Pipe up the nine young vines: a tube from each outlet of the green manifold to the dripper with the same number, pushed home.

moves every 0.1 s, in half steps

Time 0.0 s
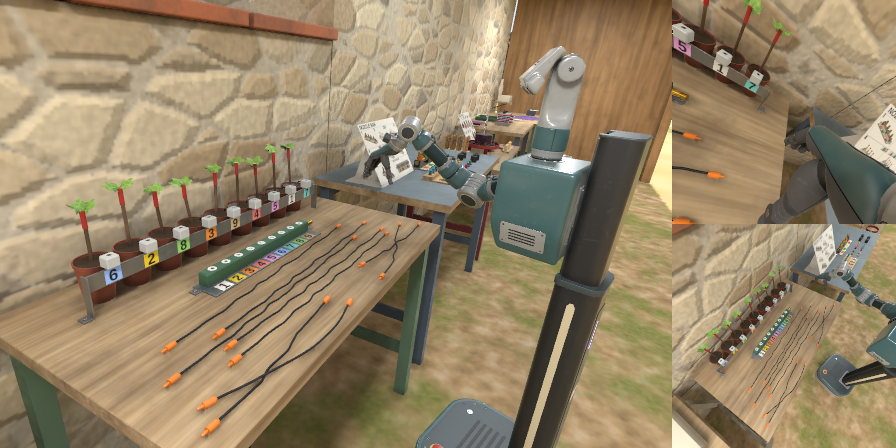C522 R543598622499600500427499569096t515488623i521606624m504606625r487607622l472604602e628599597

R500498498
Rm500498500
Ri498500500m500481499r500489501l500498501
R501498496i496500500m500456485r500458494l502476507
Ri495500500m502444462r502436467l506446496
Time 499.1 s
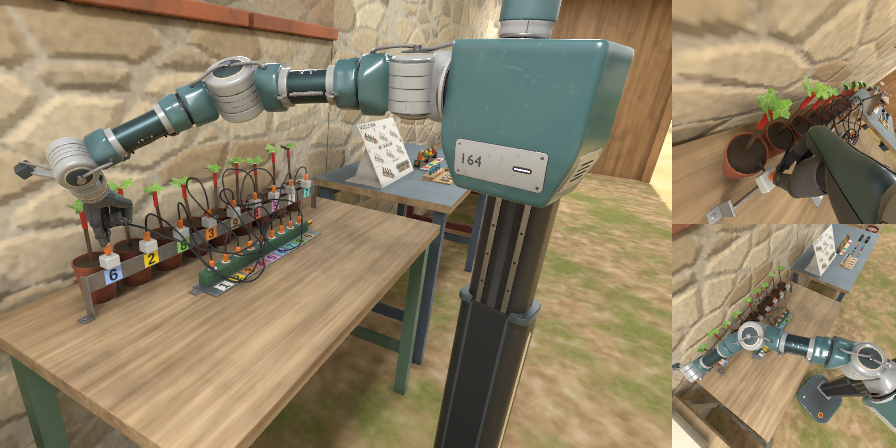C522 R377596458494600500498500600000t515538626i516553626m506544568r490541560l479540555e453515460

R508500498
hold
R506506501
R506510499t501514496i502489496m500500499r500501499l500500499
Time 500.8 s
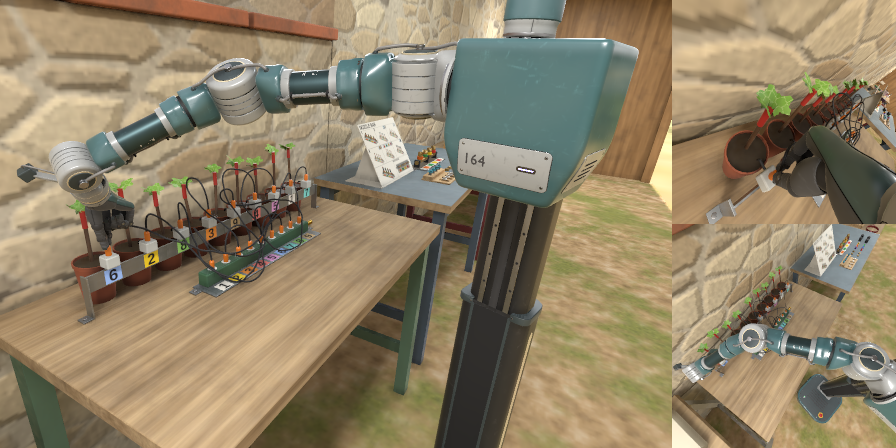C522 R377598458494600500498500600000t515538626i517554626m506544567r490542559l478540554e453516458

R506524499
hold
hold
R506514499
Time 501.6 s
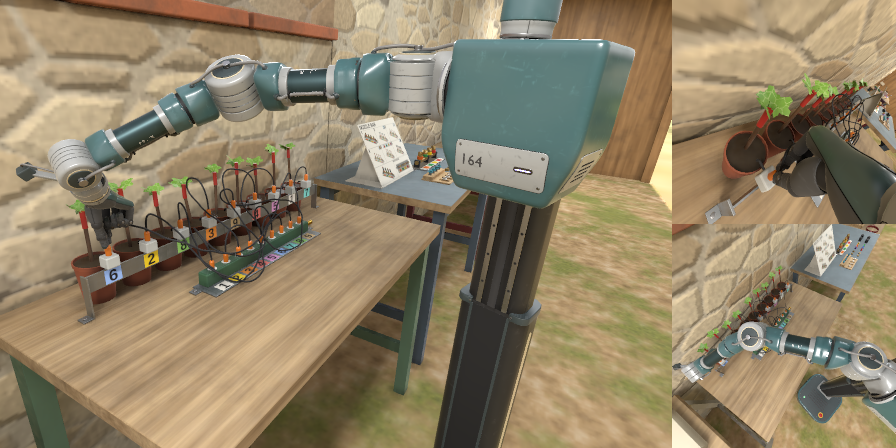C522 R377597458495600500498500600000t515539626i517554626m506544567r490542559l478540554e453515460

Ri501489496
Rt500514496i501487496m500500499
Rt501515495i502486495m500501498r500501499l500501499
Rt501516495i503484495r500501498
Rt501514495i502486495m500501498l500501498
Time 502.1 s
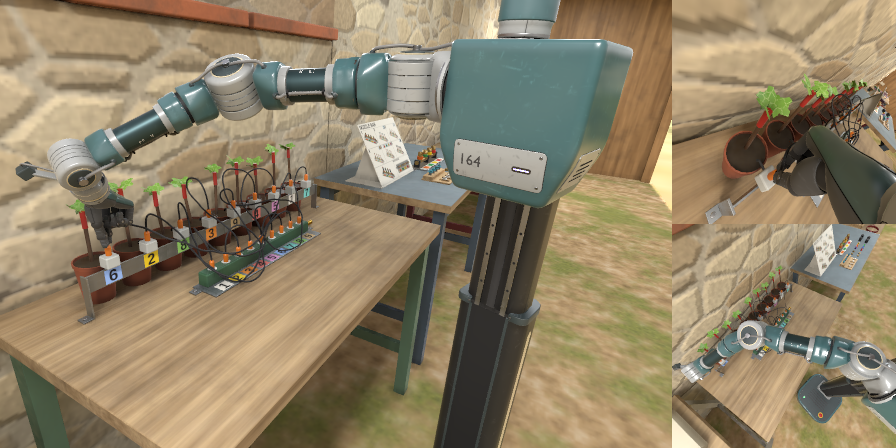C522 R377597458494600500498500600000t515539626i516555627m506545565r490542558l478541553e453514460

R507494503t500511497i501489497
R509494502t500510497i501492498l501500500
Rt501511497i502491498m500499501r500500501
Rt501512496i502490497
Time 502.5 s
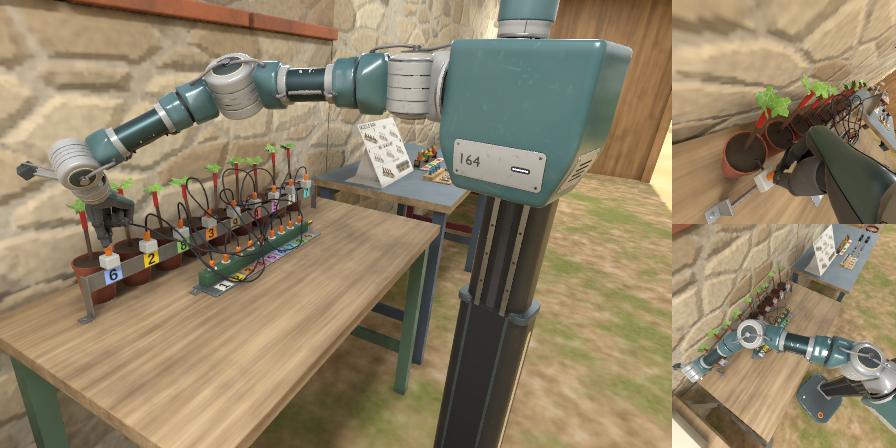C522 R378597458494600500498500600000t515539626i517554626m506545564r490542557l479541552e453514461

R506494501t500513496i501488496
Rt500515495i501487495m500500499r499500499l500500499
Rt500512496i501490497l499500500
R506496501t500496499i500505500m500500503r500500502l500499502
R506492501t500478500i499524501m500500506r500499504l501498506
R506484499t500471499i499533500m500501507r500498508l501499504
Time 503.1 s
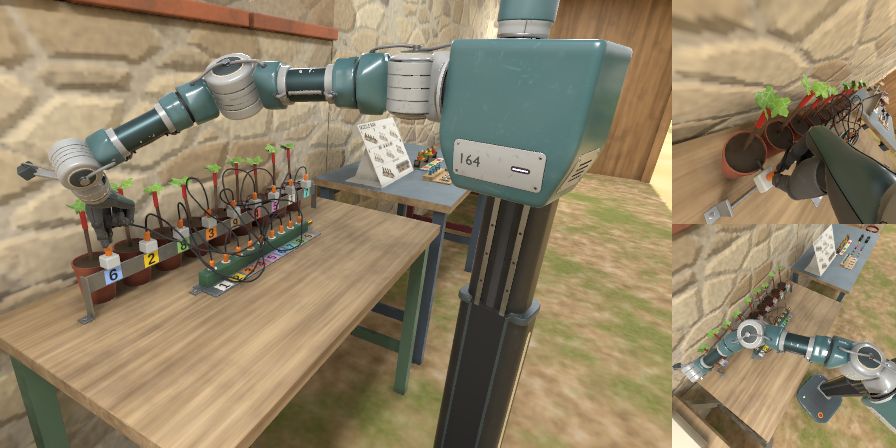C522 R378597458495600500498500600002t515534625i516558627m506544568r490542560l478540554e453514461

R504474497t500474499i499532497m500500506
R503464493i500523494m500499504l500500502
R502452491i500515495r500500502
R506442489
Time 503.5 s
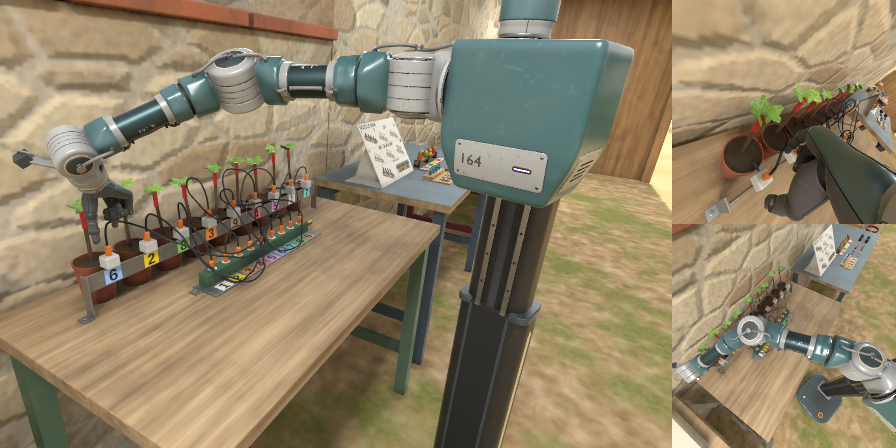C522 R378591457495600500498500600042t515509625i515589624m506544573r490540565l479540557e453511463

R519442484500500502500i500504499l500500501
R536450476499498506500i500496502l500500501
R558464465500496508500i500491503
R581476457500494512500i500491503
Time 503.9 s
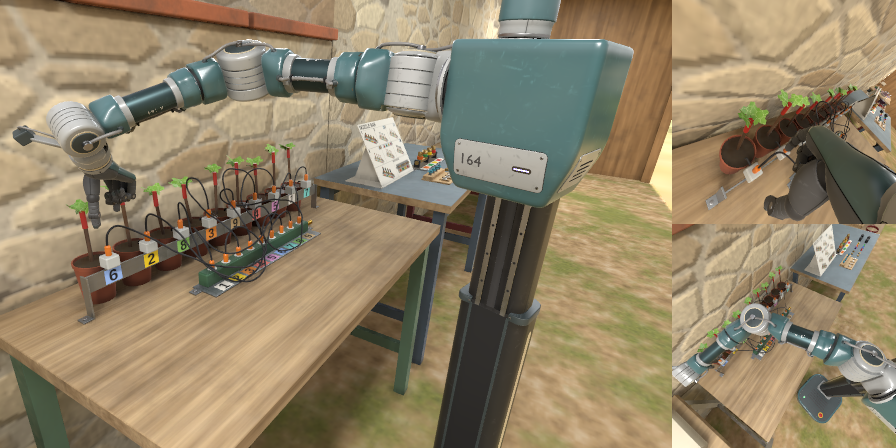C522 R384580452491600500497500600045t515508624i515591624m506543574r490540566l478539559e456506471

R598486449499494515500
R607492447499494515500
R611496446499492515500
R611496444499492515500
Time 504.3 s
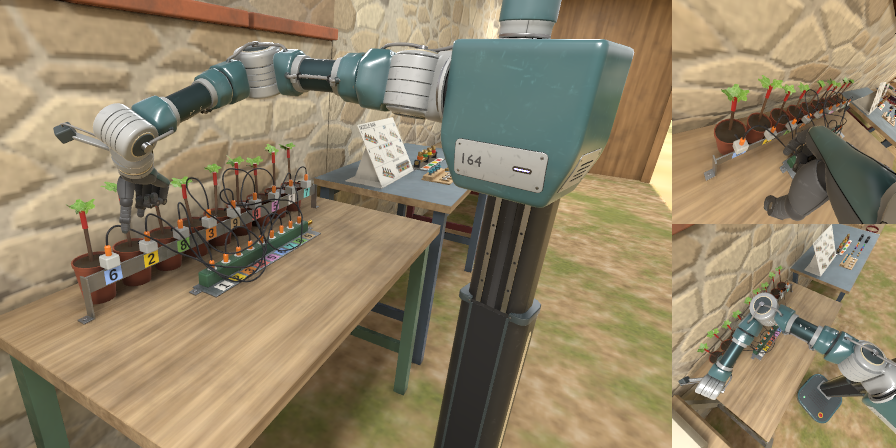C522 R404577441480598499491499600042t515508624i515586625m506543574r490540566l478539559e461506481

R613498444497492515500
R613498444497492515500
R611498446497494515500
R611496444499494515500
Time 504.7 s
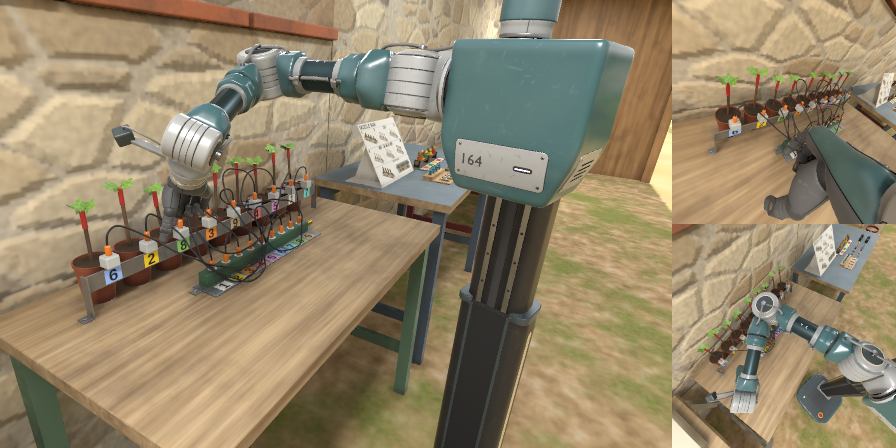C522 R426577430468595496486500599042t515508624i515585625m506543574r490540566l478539559e462507482

R605498447499494515500
R596498453499494513500
R578500463498494509500
R554500472499496506500
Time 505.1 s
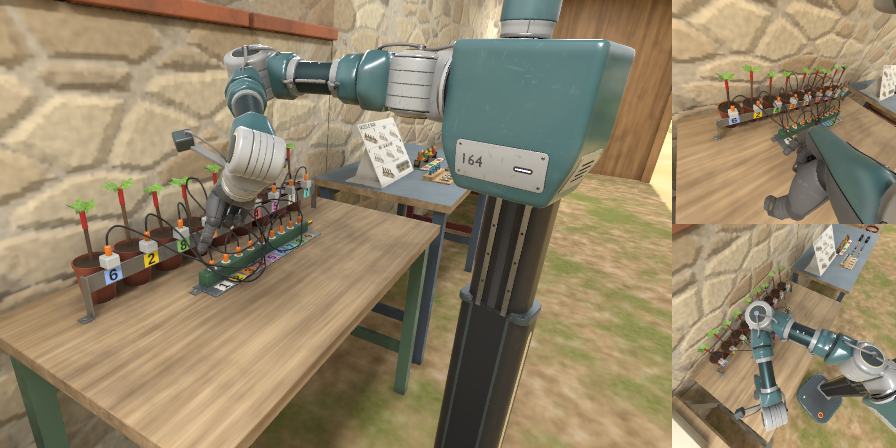C522 R445576420459591493482499598042t515508624i515585625m506543574r490540566l478539559e457509473

R531500483499498504500
R517500492
hold
hold
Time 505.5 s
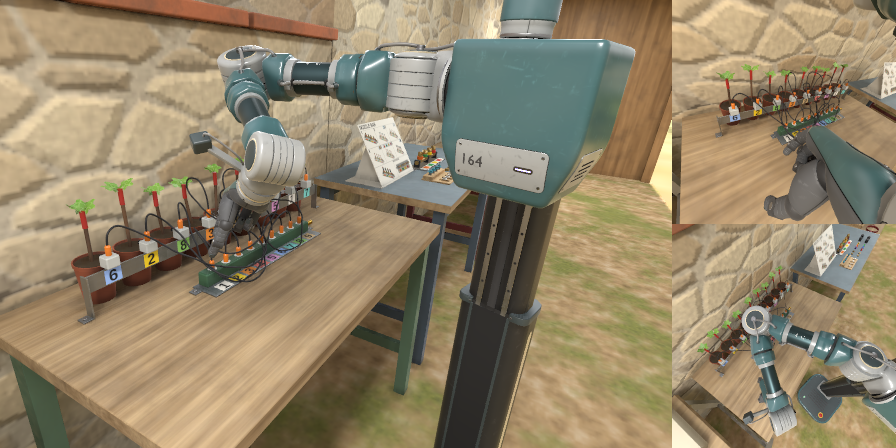C522 R449576418457590492481500598042t515508624i515585625m506543574r490540566l478539559e456509470

hold
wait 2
R500502498
hold
hold
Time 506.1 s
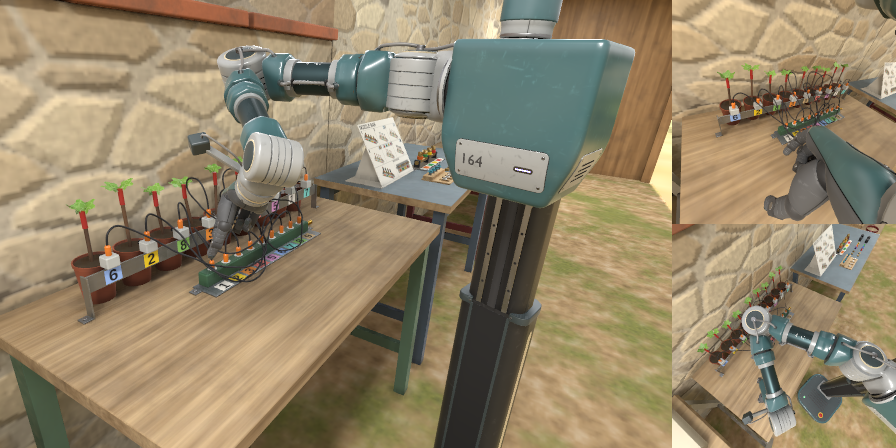C522 R449576418458590492481499598042t515508624i515585625m506543574r490540566l478539559e456509469

hold
Re498488498
hold
hold
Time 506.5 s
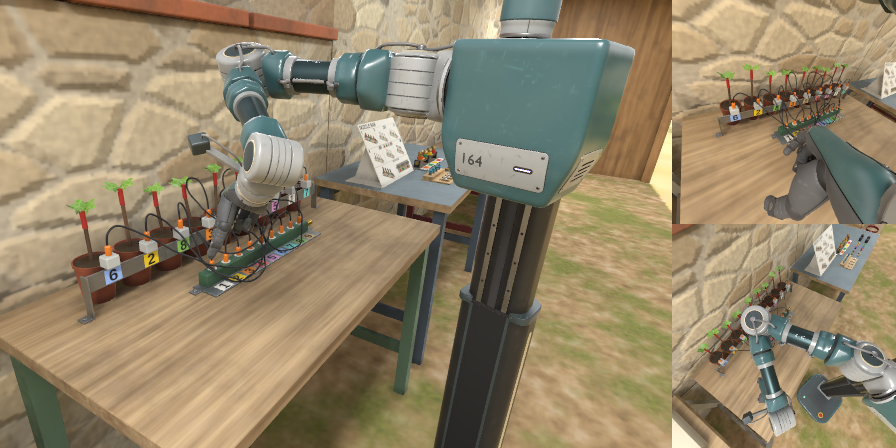C522 R448576418457590492481499598042t515508624i515585625m506543574r490540566l478539559e455508469

hold
hold
hold
hold
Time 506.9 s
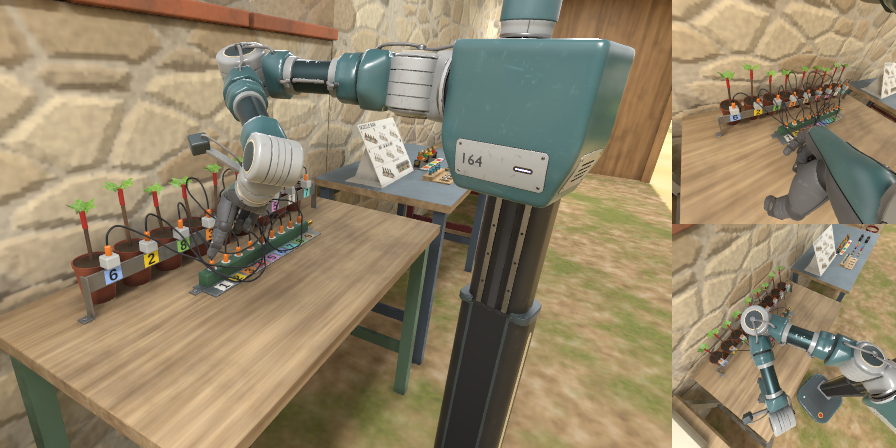C522 R449576418458590492481499598042t515508624i515585625m506543574r490540566l478539559e455508469

hold
hold
hold
hold
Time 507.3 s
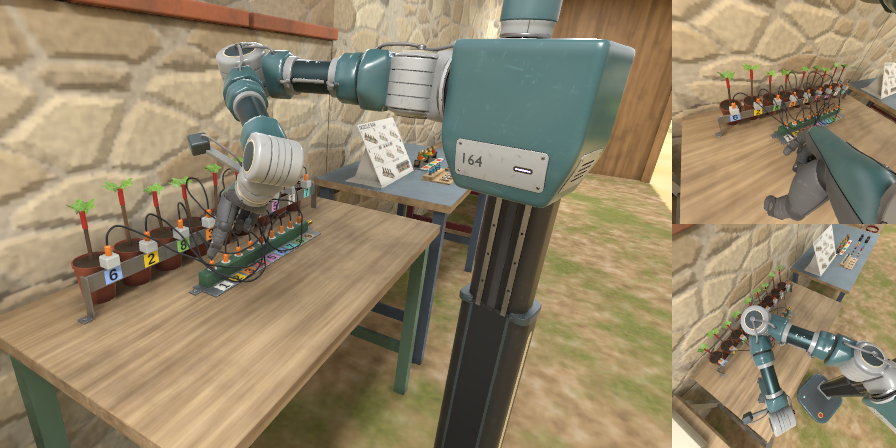C522 R449576418458590492481499598042t515508624i515585625m506543574r490540566l478539559e455508469

done
